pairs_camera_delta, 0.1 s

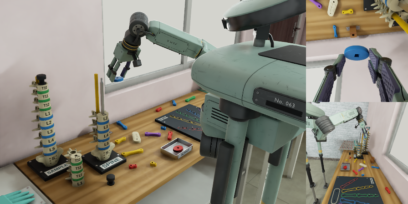R -145 -112 1212, -39 66 65, -75 18 -63, 48. Base. Camera 720, 3 -92 -39

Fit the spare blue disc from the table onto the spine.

position x=-5 y=-31 z=-30 rotation rx=+0.3 ry=-7.8 rz=-3.3 grip=-12
